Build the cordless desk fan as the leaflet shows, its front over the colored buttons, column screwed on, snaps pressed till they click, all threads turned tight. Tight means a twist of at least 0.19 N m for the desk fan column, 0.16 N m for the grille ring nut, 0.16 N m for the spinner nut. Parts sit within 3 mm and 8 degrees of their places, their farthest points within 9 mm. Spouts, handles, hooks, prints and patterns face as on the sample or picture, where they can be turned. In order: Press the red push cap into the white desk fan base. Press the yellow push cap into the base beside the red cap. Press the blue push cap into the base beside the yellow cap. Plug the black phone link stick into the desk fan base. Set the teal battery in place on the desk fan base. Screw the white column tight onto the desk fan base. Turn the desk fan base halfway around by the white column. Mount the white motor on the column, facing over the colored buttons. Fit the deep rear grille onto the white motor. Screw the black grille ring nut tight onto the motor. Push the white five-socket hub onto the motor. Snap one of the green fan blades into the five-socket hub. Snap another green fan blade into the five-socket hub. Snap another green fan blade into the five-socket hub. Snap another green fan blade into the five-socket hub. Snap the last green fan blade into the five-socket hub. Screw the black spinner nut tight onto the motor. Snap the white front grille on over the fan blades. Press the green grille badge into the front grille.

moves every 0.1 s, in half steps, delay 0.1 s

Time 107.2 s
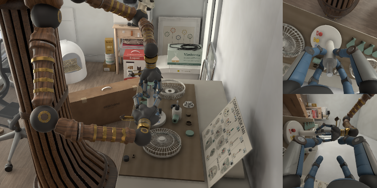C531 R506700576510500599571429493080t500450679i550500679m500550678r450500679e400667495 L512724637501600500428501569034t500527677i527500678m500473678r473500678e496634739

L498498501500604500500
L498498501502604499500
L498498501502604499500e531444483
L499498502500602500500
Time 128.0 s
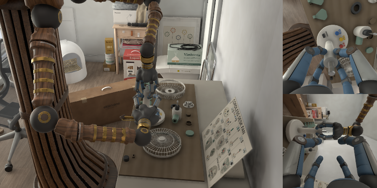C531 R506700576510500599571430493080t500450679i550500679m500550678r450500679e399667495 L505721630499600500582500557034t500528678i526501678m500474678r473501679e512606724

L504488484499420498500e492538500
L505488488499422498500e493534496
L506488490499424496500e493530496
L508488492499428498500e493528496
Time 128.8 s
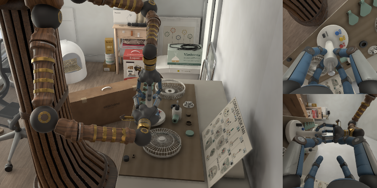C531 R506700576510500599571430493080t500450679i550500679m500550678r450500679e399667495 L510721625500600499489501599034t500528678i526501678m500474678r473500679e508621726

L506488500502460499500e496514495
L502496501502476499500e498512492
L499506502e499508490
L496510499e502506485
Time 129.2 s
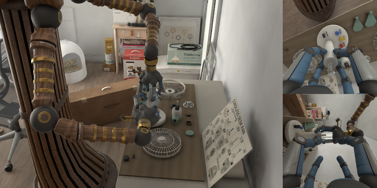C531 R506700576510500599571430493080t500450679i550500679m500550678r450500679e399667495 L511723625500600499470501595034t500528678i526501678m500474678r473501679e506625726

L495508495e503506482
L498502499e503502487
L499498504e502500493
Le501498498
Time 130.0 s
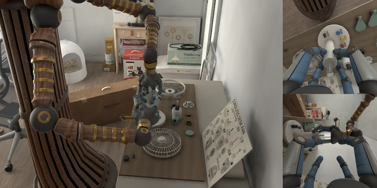C531 R506700576510500599570429493080t500450679i550500679m500550678r450500679e400667495 L510725623501600500470501595036t500528678i528500678m500472679r472500679e506626724

L501502510t500502500i501500500m500499500r499500500
L500502508i501500499m500499499r498500499
L500496508t500502500i501501499m499499499r498501500e504492499
L498486507t500506500i504501499m499495499r493501500e506486498
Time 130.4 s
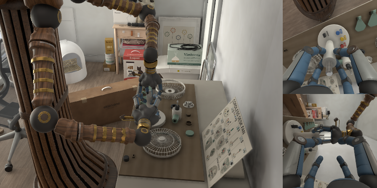C531 R506700576510500599571430493080t500450679i550500679m500550678r450500679e400667495 L511725623500600499470501595041t500530678i531499679m501469679r471499678e506626724

L498464507t500512500i511501499m498488499r488501500e507478502
L497438505t500516500i518501499m499481498r484500500e510468506
L497410503i515500500m500486500r487500500e513454509
L499392502i508500501e515444508
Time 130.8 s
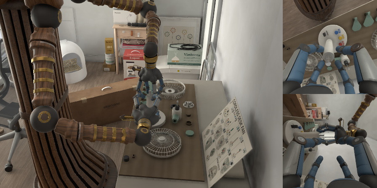C531 R506700576510500599571429493080t500450679i550500679m500550678r450500679e400667495 L511712624501600500470500595072t500545678i546500678m500454678r456500679e508619726

L510410506500496500500m500499501r496500500
L527446509500492500500
L561478516501490502500
L591502522501486502500e501490504
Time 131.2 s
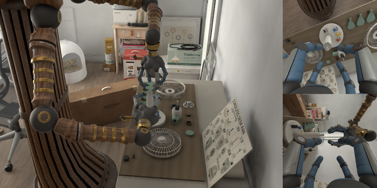C531 R506700576510500599570429493080t500450679i550500679m500550678r450500679e400667495 L517699626500600500466500594075t500547678i548500679m500452679r452500679e509612729

L609528525500484500500
L613548526500484500500
L608566523500486500500
L598576522499486498500e500534471
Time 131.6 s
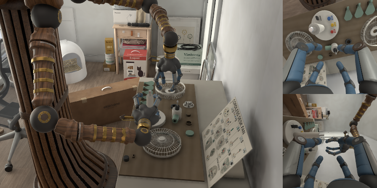C531 R506700576511500599571430493080t500450679i550500679m500550678r450500679e400667495 L542708630498600500455499589075t500547678i548500679m500452679r452500679e509615727

L569582518501488496500e500534469
L541578511501492496500e496538472
L516556506
L501532502
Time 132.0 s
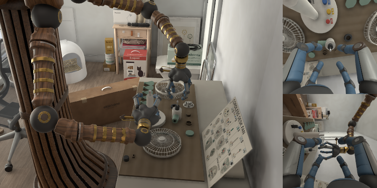C531 R506700576511500599571430493080t500450679i550500679m500550678r450500679e399667495 L553725633499600501449499586075t500547678i548500679m500452679r452500679e508622722

L496514501
hold
hold
hold
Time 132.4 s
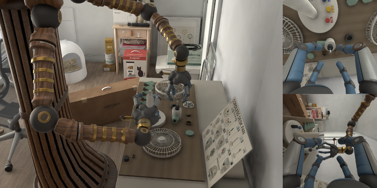C531 R506700576510500599571429493080t500450679i550500679m500550678r450500679e400667495 L553726633500600501450500586075t500547678i548500679m500452679r452500679e508623722

hold
L499510502
L497526503
L497548503498500501500
L497564505e491534482
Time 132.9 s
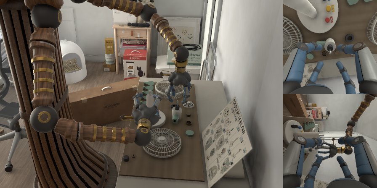C531 R506700576510500599571429493080t500450679i550500679m500550678r450500679e400667495 L553730633500600500450500586075t500547678i548500679m500452679r452500679e507627720

L497572505500498500500e490536478
L497572505e489538476
L497562503e488536479
L497548503e491526482
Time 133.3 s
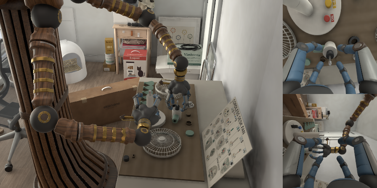C531 R506700576510500599571430493080t500450679i550500679m500550678r450500679e400667495 L553746633499600500449499586075t500547678i548500679m500452679r452500679e505635716

L497532503e494518485
L499516502e495510491
L499506502e498504494
hold
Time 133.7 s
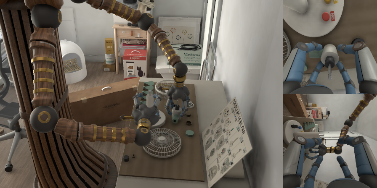C531 R506700576510500599571429493080t500450679i550500679m500550678r450500679e400667495 L553752633500600500449500586075t500547678i548500679m500452679r452500679e504637715

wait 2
Lt500499501i497500500m500503500r503500500
Lt500496501i495500500m500505500r505500500
Lm500505500
Lt500494500i495500500m500505500r505500500
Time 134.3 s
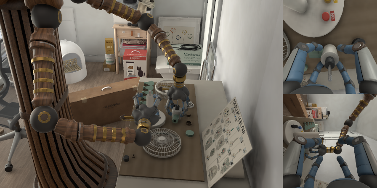C531 R506700576510500599571429493080t500450679i550500679m500550678r450500679e400667495 L553752633500600500449500586070t500545679i545500679m500455679r455500679e504637715

Lt500494500i495500500m500505500r505500500
Lt500494500i495500500m500505500r505500500
Lt500494500i495500500m500505500r505500500
Lt500494500i495500500m500505500r505500500
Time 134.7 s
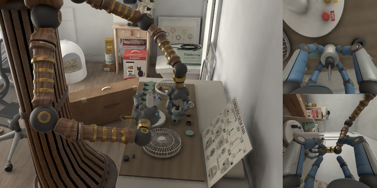C531 R506700576510500599571429493080t500450679i550500679m500550678r450500679e400667495 L553752633500600500449500586057t500538679i539500679m500461679r461500679e504637715

Lt500499500i495500500m500505500r505500500
Lt500498499i499500499m500502499r501500499
Lt500485493i481500491m500520491r519500491
Lt500472486i464500480m500536480r535500480
R497498505 L498496501t500464479i453500470m500547469r546500470
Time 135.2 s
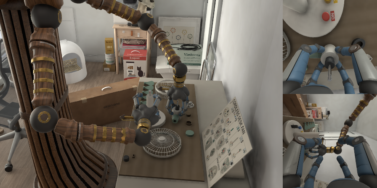C531 R506700576510500599571429493080t500450679i550500679m500550678r450500679e400667495 L553752633500600500449500586052t500535679i536500678m500464679r464500678e504637715

R497498513 L498490501t500466480i455500471
R500498529 L499480502498498499500
R502498560 L498460509488492501500
R504500588499498498500e523518523 L494438516479480508500
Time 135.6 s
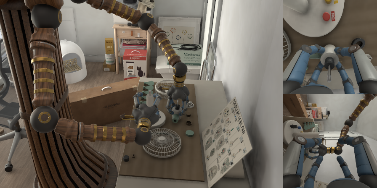C531 R507700582510500599571429493080t500450679i550500679m500550678r450500679e400669497 L552748633499600497447503585050t500533678i535500678m500464678r465500678e503636719

R504500601e529518523 L490414530466458520500
R505498590e525516524 L484396540455440533500e449514612
R503498562e519512517 L480388545453430548500e439524602
R500498535 L472390541457426562500e437532578
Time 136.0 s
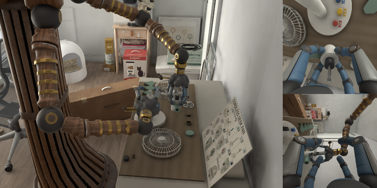C531 R508700600509500600570429494080t500450679i550500679m500550678r450500679e405672501 L550731639488595470421509560050t500533678i535500678m500464678r465500678e493638741

L469394531464428572500e445534555
R498500501 L467400524470430577500e453532538
L463406515477434581500e457530531
L459412509483436586500e456528527
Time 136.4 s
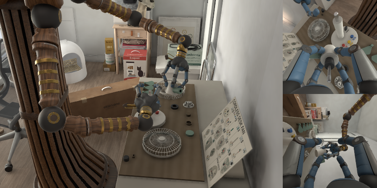C531 R508700602510500600570429493080t500450679i550500679m500550678r450500679e405672502 L543708644469571437405470512050t500533678i535499678m499464678r465500678e481645753

L453420503488440589500e454528528
R496498501 L449424498492442590500e447528532
L444430487494444591500e439530534
L440436479496444590500e429530535
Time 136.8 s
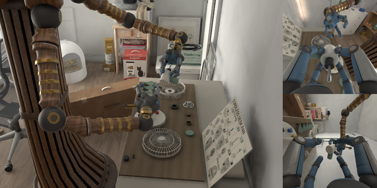C531 R508700602510500600570429493080t500450679i550500679m500550678r450500679e405672501 L531688642466540415455414477050t500533678i535499678m499464678r465500678e469650761

L436446472494448591500m501547469e420534533
L434458467493450591500e414536528
L432478459489456593500e414542518
L434498458484462592500e416544505
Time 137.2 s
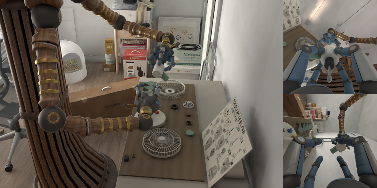C531 R508700602510500600570429493080t500450679i550500679m500550678r450500679e405672502 L518679635482517403529407478050t500533678i535499678m500464678r465499678e450657768

L448528465483474580500e431552484
L468550476484486563500
L484546488489494536500
L493528498
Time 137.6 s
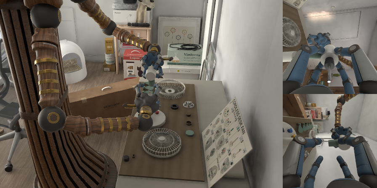C531 R508700602510500600570429493080t500450679i550500679m500550678r450500679e405672502 L511685629491501400570429493050t500533678i535499678m500464678r465499678e438667764

hold
L498502501
hold
hold
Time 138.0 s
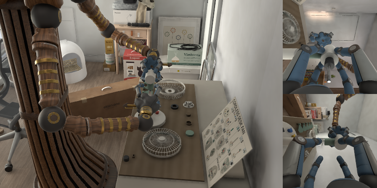C531 R508700602510500600570429493080t500450679i550500679m500550678r450500679e405672502 L511688629491500400571430494050t500533678i535499678m500464678r465499678e437668764

hold
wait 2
L496498499
R498498499
hold
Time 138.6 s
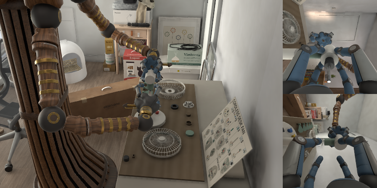C531 R508700602510500600570429493080t500450679i550500679m500550678r450500679e405672502 L511688629491500400571430493050t500533678i535499678m500464678r465499678e437668764

hold
R498500501
hold
L500502500
L500508500499502498500
R498498501 L499514502
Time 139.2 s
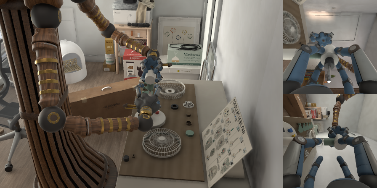C531 R508700602510500600570429493080t500450679i550500679m500550678r450500679e405672502 L511689629491500400571429493050t500533678i535499678m500464678r465499678e438668763

L499516502
L498512501t500468481i455502471m500548468r544501472
L498506499
hold
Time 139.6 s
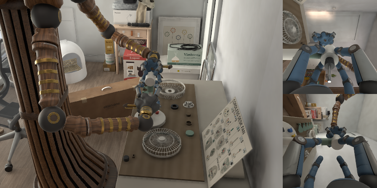C531 R508700602510500600570429493080t500450679i550500679m500550678r450500679e405672502 L511692629490500400570429493050t500534678i535500678m499464678r465500678e438669762

L498502501501500498500
hold
hold
L500516500500500500500
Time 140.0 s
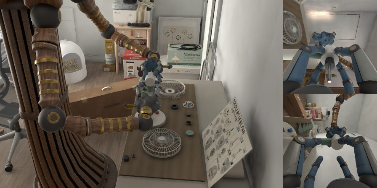C531 R508700602510500600570429493080t500450679i550500679m500550678r450500679e405672502 L511692629490500400570429493050t500534678i534500678m499464678r465500678e438669762

L498530501
L498534501
L498536499i457501472m503546469r545498471
L499532498
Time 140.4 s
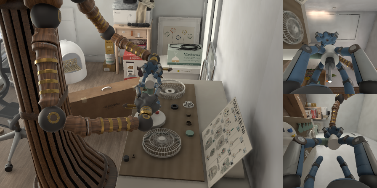C531 R508700602510500600570429493080t500450679i550500679m500550678r450500679e405672502 L511697629490499401570429493050t500534678i534500678m499465678r465501678e437672759

L498524499
L498520499
L498520499
Lt500466480i456499471m501545471r545499471
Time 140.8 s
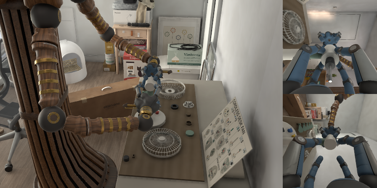C531 R508700602510500600570429493080t500450679i550500679m500550678r450500679e405672502 L511700629490499401570429494050t500535679i534501677m499466678r465502678e436673758

hold
L500508500
L500500500
L500496500
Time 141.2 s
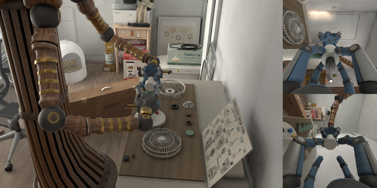C531 R508700602510500600570429493080t500450679i550500679m500550678r450500679e405672502 L511700629490499401570429493050t500535679i534501678m498466678r465502678e437673758

L500494500
hold
hold
Lt500474487i465501480m501536480r536500480
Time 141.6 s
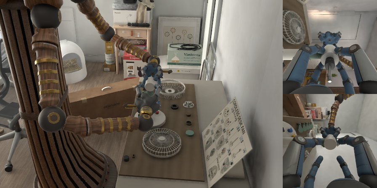C531 R508700602510500600570429493080t500450679i550500679m500550678r450500679e405672502 L511700629490500401570429492050t500534678i534500678m499465678r465501678e437672759

L499496502t500491496i487500495m500514495r513500495
Lt500501500i500500501m500500501r500500501
L499498504t500501500i501500500m500499500r499500500
L498498509t500502499i501500499r499501499
L499498519t500502500i501500499m500499499r499501499
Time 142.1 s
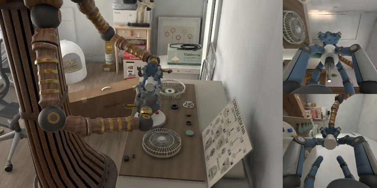C531 R508700602510500600570429493080t500450679i550500679m500550678r450500679e405672502 L511699630490501401570429492055t500536679i537499679m499462679r463500679e437672759

L503498539t500506500i504501499m500496499r495500500e497488518
L505500563t500511501i512501500m500489499r488499501
L507500598t500516500i518501500m501482499r483499500
L510498624503502495500t500518500i519500501m501481500r481500500
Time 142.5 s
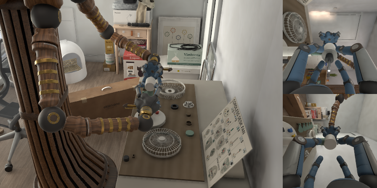C531 R508700602510500600570429493080t500450679i550500679m500550678r450500679e405672502 L513699644490501400570429493076t500547679i547500678m499452678r453500679e433669765

L517498626518504474500t500518500i518500500m501482500r481500500
L524502614533508449500t500518500i518500500m500483500r481500500e512430563
L534512607547516431500t500518500i519500500m500483500r481500500e531414566
L546524603554524420500t500518500i519500500m500482500r481500500e542410559
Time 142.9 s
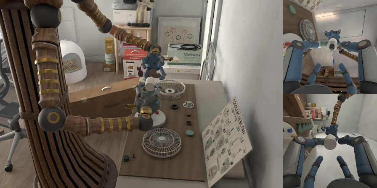C531 R508700602510500600570429493080t500450679i550500679m500550678r450500679e405672502 L517701667490520403549416477115t500567679i567500679m500433678r433500679e434655778

L553534599558534419500t500518500i519500500m500481500r481500500e554412545
L555542592560542425500t500518500i519500500m500481500r481500500e561414533
L557548586560548433500t500518500i518500500m500481500r481500500e572416519
L558554581562552441500t500514500i513500500r488500500e579418509
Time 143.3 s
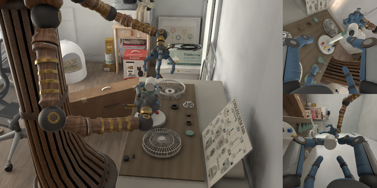C531 R508700602510500600570429493080t500450679i550500679m500550678r450500679e405672502 L531713691491569428479428434166t500593679i593500679m500407679r407500679e446637785

L559560575563554451500t500508500e588420496
L557566569564552461500t500502500e595426482
L555574561565546471500t500499500
L548582553565534480500
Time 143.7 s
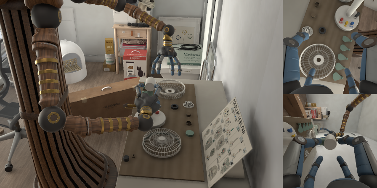C531 R508700602510500600570429493080t500450679i550500679m500550678r450500679e405672502 L542726707495593464438469428181t500601679i600500679m500401679r401500679e465622782

L533584534553518489500
L518582518540504495500e566510440
L504560507522500498500e542514457
L496534501508498498500
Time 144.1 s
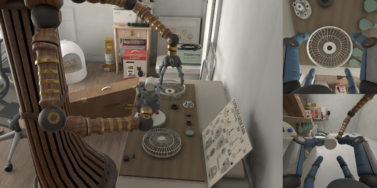C531 R508700602510500600570429493080t500450679i550500679m500550678r450500679e405672502 L550743715499600499427499431180t500600679i600500679m500401679r401500679e478622771

L492516500
hold
hold
hold
